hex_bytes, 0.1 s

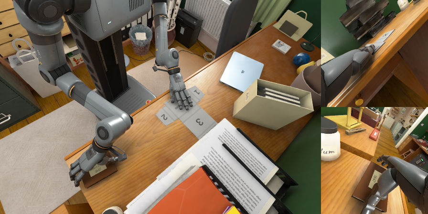R -181 701 90, 9 98 -16, -86 -1 -51, 96, tips 17 -35 108, 32 128 108, 6 129 110, -20 129 106. L 146 762 460, 13 94 -33, -33 35 88, 30, tips 58 -103 74, 34 -144 95, 6 -155 99, -22 -145 95. Base. Camera 1378, 7 88 47, 100 -8 0

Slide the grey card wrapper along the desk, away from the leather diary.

80080080080080080000080080080080080080080080080080080080079B8307F680C8087D6D778008008007FE80B80E800800800800800800800800800
